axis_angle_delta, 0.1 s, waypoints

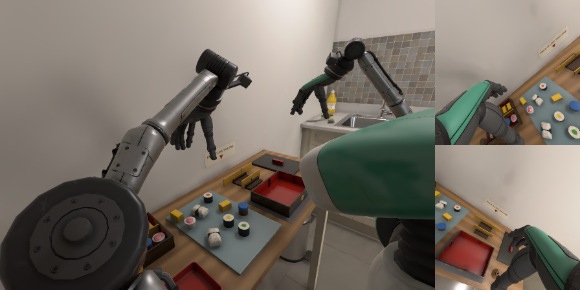R 450 -391 334, 0 0 -100, 100 0 0, 91, tips 15 -12 123, 19 105 124, 4 83 122, -13 89 122, -28 97 106. L 545 19 295, 0 0 -100, -100 0 0, 96, tips 15 12 123, 21 -106 124, 4 -106 125, -13 -107 122, -28 -104 102. Camera 130 309 488, 71 -61 -34, -66 -75 -5

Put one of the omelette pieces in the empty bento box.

right position: 0.0 0.0 0.0; gripper: 7.1; index: -0.3 0.0 0.0; middle: 0.2 -4.0 -4.3; ring: 0.3 -5.0 -5.2; little: 0.7 -6.1 -3.2
